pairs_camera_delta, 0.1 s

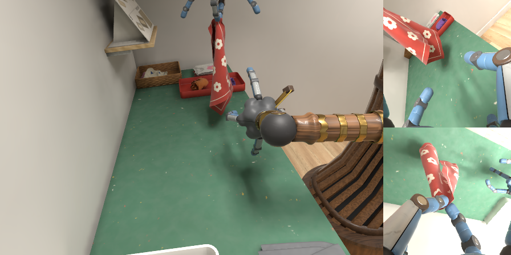R 100 -414 953, 6 91 41, -36 41 -84, 0, tips 0 -10 179, 141 0 160, -1 9 176, -140 0 160. L 203 -52 871, 1 -20 98, 100 -9 -3, 90, tips 0 55 179, 139 0 161, 0 -55 179, -140 0 160. Base. Camera 644, -10 -84 -52

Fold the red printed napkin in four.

R: position x=-21 y=+12 z=-12 rotation rx=-0.2 ry=-0.2 rz=+0.4 grip=+1 thumb thumb_x=+0 thumb_y=+5 thumb_z=-2 index index_x=+0 index_y=+0 index_z=+0 middle middle_x=+0 middle_y=-10 middle_z=-6 ring ring_x=+1 ring_y=+0 ring_z=+0 | L: position x=-3 y=+9 z=-15 rotation rx=-2.3 ry=+1.6 rz=+0.6 grip=-1 thumb thumb_x=+0 thumb_y=+0 thumb_z=+0 index index_x=+1 index_y=+0 index_z=-1 middle middle_x=+0 middle_y=+0 middle_z=+0 ring ring_x=+1 ring_y=+0 ring_z=+0 | base forward=+0 left=+0 turn_left=+0.0
